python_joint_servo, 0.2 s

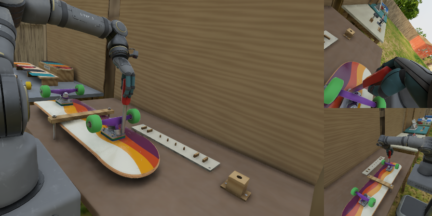R joints 95 -47 97 91 11 93 105, 408 100 234, 0 0 -100, -26 -96 0, 21, tips 12 22 104, 18 58 105, 4 55 105. Torso joints 584. Base. Camera 33 -398 377, 72 64 -28, 68 -72 14
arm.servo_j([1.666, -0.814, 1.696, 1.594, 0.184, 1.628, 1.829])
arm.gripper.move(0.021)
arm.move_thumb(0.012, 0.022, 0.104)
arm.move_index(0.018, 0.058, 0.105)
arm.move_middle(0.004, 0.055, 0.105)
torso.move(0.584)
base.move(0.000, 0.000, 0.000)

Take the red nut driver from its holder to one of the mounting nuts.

arm.servo_j([1.668, -0.813, 1.696, 1.591, 0.187, 1.632, 1.829])
arm.gripper.move(0.006)
arm.move_thumb(0.013, 0.028, 0.103)
arm.move_index(0.018, 0.053, 0.104)
arm.move_middle(0.004, 0.054, 0.105)
